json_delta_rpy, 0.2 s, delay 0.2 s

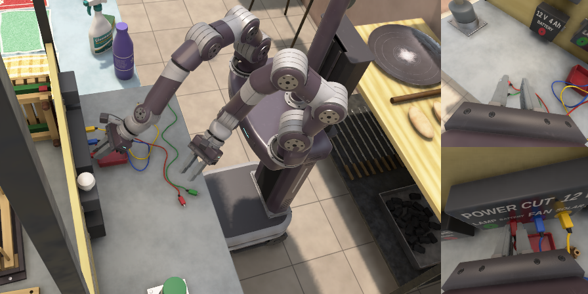R 634 11 108, 71 0 -70, 0 -100 0, 13. L 381 164 126, 62 33 -71, 47 -88 0, 27. Base. Camera 668 806 1324, -29 -49 -82, -94 31 14

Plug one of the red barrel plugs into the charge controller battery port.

{"right": {"position": {"x": -0.5, "y": 0.0, "z": 0.3}, "grip": 0.29}, "left": {"position": {"x": -0.5, "y": 0.0, "z": 0.2}}, "base": {"forward": -0.4, "left": 0.0, "turn_left": 0.0}}
